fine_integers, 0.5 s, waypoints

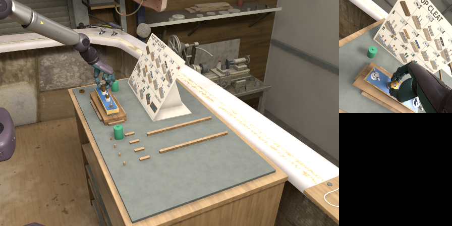R 557 219 119, -17 1 -98, 98 -1 -17, 18, tips 15 30 125, 24 61 125, 7 64 125, -10 43 56, -22 41 51. Base. Camera 266 -1140 792, 36 77 -52, 91 -42 0
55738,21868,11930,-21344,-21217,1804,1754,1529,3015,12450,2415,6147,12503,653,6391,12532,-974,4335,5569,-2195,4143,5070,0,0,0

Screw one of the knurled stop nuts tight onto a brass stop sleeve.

55718,21847,12041,-22523,-19879,1720,229,1902,5858,11303,2184,4917,12066,593,4889,11850,-987,4291,5567,-2151,4122,5106,-5,-4,1
